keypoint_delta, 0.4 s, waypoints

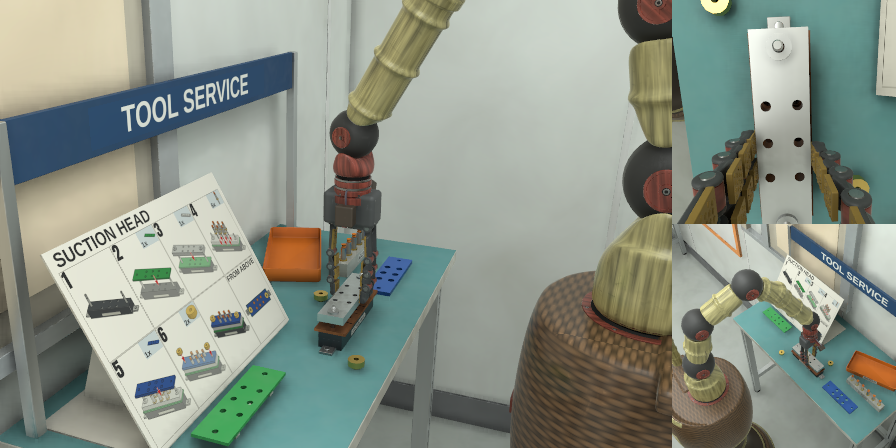R 39 532 1159, 1 100 0, -94 1 34, 45. Base. Camera 605, 1 34 94, 100 -3 0

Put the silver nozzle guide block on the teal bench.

R493452462492500502506499497 B500500500
